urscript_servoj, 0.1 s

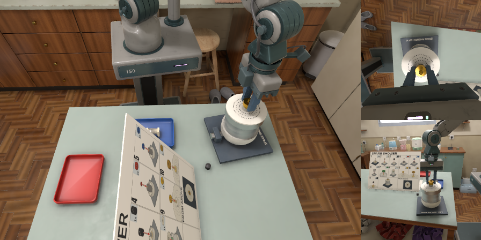R joints -37 28 -12 96 6 57 110, 523 243 165, 1 0 -100, 100 4 1, 27. Torso joints 526. Base. Camera 892 -24 627, -59 13 -80, 20 98 1
servoj([-0.6432, 0.4827, -0.2104, 1.6712, 0.1088, 0.9926, 1.9235])
rq_move(193)
set_torso([0.526])
set_base([0.000, 0.000, 0.0000])

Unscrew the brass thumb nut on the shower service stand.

servoj([-0.5659, 0.4755, -0.1060, 1.6739, 0.0510, 0.9852, 1.5061])
rq_move(216)
set_base([0.000, 0.000, -0.0002])
